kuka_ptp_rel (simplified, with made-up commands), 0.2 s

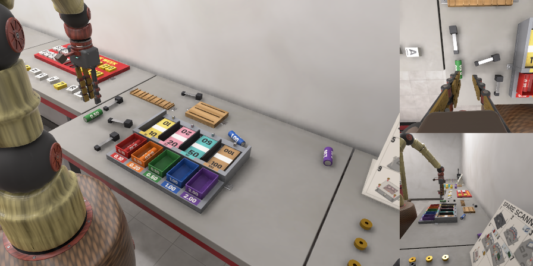R joints -65 3 32 100 -1 46 39, 248 452 99, 1 -1 -100, 44 -90 1, 32. Torso joints 191. Base. Camera 93 -507 630, 43 68 -60, 86 -51 4

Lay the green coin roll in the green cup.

PTP_REL {A1 -1.27, A2 3.03, A3 0.31, A4 -2.46, A5 0.65, A6 -1.06, A7 0.31}
GRIP(31.8)
